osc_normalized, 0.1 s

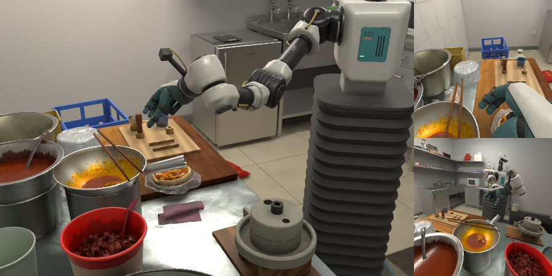R 490 -616 314, 23 -60 -77, -94 -35 0, 66, tips 15 6 124, 24 88 126, 6 88 125, -10 40 66, -22 39 60. Base. Camera 1475 -276 719, -89 -17 -41, -18 98 -1

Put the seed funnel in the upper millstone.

[0.000, 0.000, 0.000, 0.000, 0.000, 0.000, -0.38, 0.000, 0.000, 0.000, 0.000, 0.000, 0.000, 0.000, 0.000, 0.000, 0.000, 0.000, 0.000, 0.000, 0.000, 0.000, 0.000, 0.000, -0.046]
